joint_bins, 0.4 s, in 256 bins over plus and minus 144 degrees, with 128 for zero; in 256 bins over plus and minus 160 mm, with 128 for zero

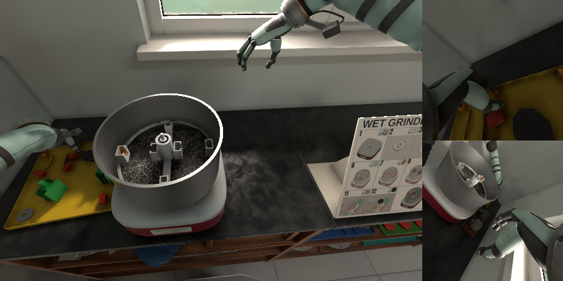R joints 103 61 -72 71 151 -85 -37, 599 -163 331, 21 0 -98, -1 100 0, 50, tips 12 8 104, 18 70 105, 4 71 105. L joints 52 66 -52 74 64 -58 83, 621 441 25, 7 -12 -99, -84 -54 1, 12, tips 12 -22 105, 13 -56 106, 6 -37 62. Torso joints 217. Base. Camera 160 -7 556, 65 -7 -76, -8 -100 1

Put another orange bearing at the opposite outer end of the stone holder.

128 128 128 128 128 128 128 160 128 128 128 128 128 128 128 128 128 128 129 128 129 129 127 128 0 129 121 126 130 136 125 128 128 126 128 128 128 128
